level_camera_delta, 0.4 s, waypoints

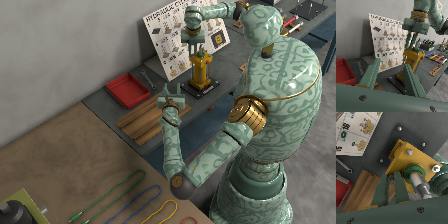R 84 1057 1371, 0 100 0, 100 0 -6, 12. L -18 1035 1113, 5 3 100, 100 0 -5, 44. Base. Camera 1271, -3 73 68, 100 4 0

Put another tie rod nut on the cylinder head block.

R501502499500603500488 L500500500 B500500500
